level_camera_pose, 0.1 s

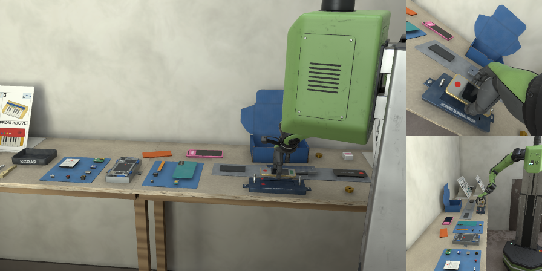R 267 606 1330, -3 100 6, 11 -5 99, 54, tips 15 11 124, 24 80 125, 6 80 125, -10 42 56. Base. Camera 675, 0 34 94, 100 0 0
R567652583497600506511495599054t500500500i500500500m500500500r500500500 B500500500

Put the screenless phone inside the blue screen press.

R567657583499600503511497599040t501516498i499492499m500493498
